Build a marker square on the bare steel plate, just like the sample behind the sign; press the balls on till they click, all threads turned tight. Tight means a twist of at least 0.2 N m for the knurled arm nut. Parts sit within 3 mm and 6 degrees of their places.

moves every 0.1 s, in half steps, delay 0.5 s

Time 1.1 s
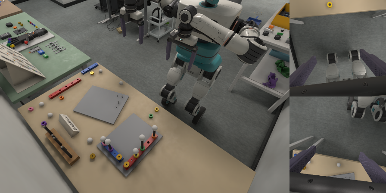C551 R483639486500600500579500438128e489565560 L549644433500600500421500562128e610596394

hold
R500498500
R500490500e500490500 L500502500e501496498
R500482500e500480500 Le502492496
R500474500e500474500 Le502488496
R500470500e500470500 Le502486496
R500466500e500464500 Le502484496
R500466500e500462500 Le502482496
R500466500e500464500 Le502484496
R500470500e500470500 L500500500e502486496
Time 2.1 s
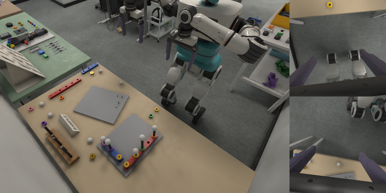C551 R483636486500600500579500438128e489562560 L549644433500600500421500562128e610595394

R500476500e500476500 Le501488498
R500482500e500482500 L500498500e501490498
R500490500e500490500
hold
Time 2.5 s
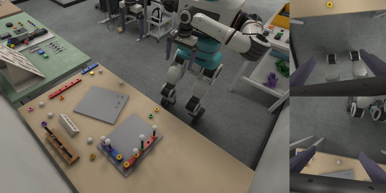C551 R483629486500600500579500438128e489555560 L549644433500600500422500562128e611591393

hold
hold
R499498502
R498498510
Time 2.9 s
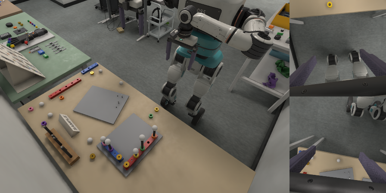C551 R483623486500600500579500438128e489549560 L549644433500600500422500562128e611588392

R494500519
R487520540 L500500500
R480542561
R475560576
R473568580
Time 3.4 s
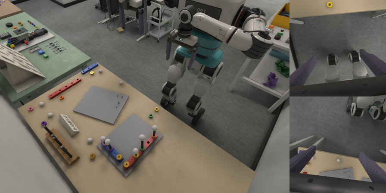C551 R483623486500600500579500438128e489549560 L549644433500600500422500562128e611588392

R480560565
R485548548e497580540
R490538533e504546526
R495528522e506522516
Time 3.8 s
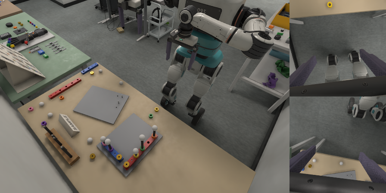C551 R480627494500600499579500438128e488556569 L549644433500600500421500562128e611588392

R496518514e506504507
Re502500501
hold
hold
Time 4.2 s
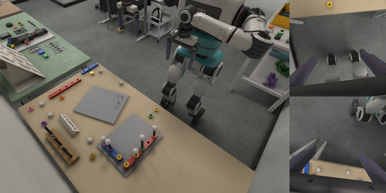C551 R476641509501600499579499438128e486578583 L549644433500600500422500562128e611588392

B502500498
B510500494
B520500487
B531499480
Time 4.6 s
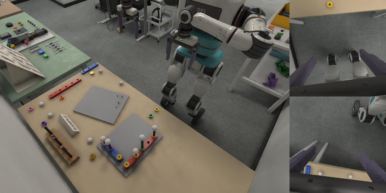C551 R475645511500600500579500438128e487581586 L549644433500600500422500562128e611588392

R497502501 B541499473
B549499468
B555498464
B560498461
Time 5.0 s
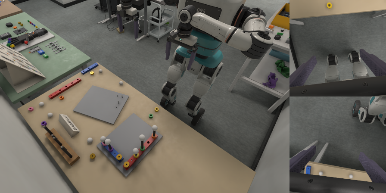C551 R474645512500600500578500438128e486581585 L548644433500600500422500563128e609588391

L497500501 B563498458
B565497456
B565497457
B563497458
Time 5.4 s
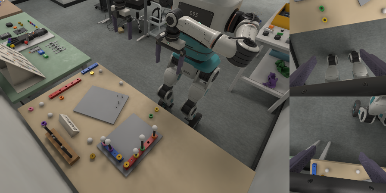C551 R463645509500600500573500432128e482580581 L530644424500600500427500569128e588588377

B559498460
R502500501 B554498464
B548499469
B540499474
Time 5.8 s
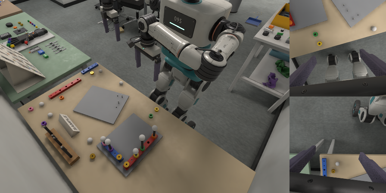C551 R445645505500600500564500423128e474580575 L501644413500600500437500577128e553588360

B531499479
B521499486
B510500493
L503500499
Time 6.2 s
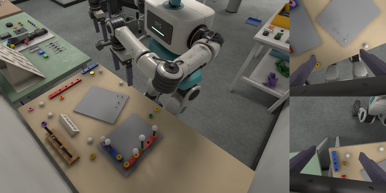C551 R428645505500600500554500416128e465580571 L472644406500600500447500585128e517588347

R503498499
hold
hold
hold
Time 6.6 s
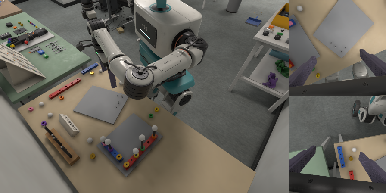C551 R418645505500600500548500412128e459581569 L456644404500600500452500588128e496588342

hold
L504486495
L511474485
L530468461
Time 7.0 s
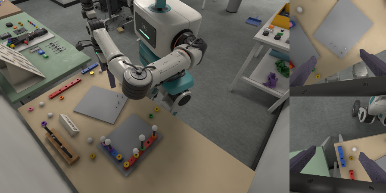C551 R419645505500600500548500412128e459581569 L456644404500600500453500588128e496588342

L550470437500498500500
L566476415e594474435
L576482402e612480434
L579488399499498497500e618500441
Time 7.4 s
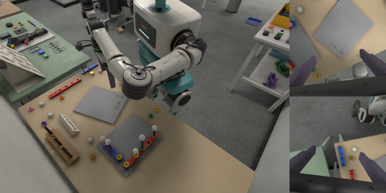C551 R418645505500600500548500412128e459581569 L456643403500600500452500588128e496587341

L580494398499496497500e625514450
L582498398e631520461
L582502398e637526473
L581506396499498497500e636526488
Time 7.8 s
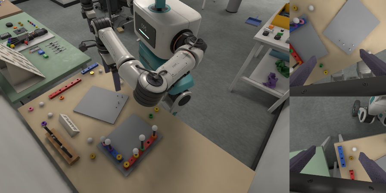C551 R418645505500600500548500412128e459581569 L466637390499600500452500588128e510584331

L579510395499496497500
L578514397
L577520400498498499500
L568526414
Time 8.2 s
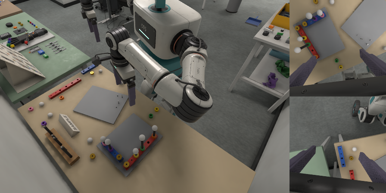C551 R418645505500600500548500412128e459581569 L483635368499600500450499587128e538586319

L552530431
L533530455
L516524479498498499500
L506514492
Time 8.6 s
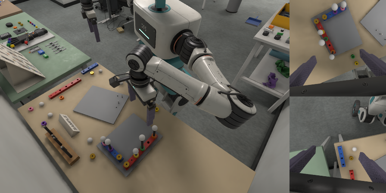C551 R418645505500600500548500412128e459581569 L501637345500600501449499586128e568592319

hold
hold
hold
R496490494500506500500
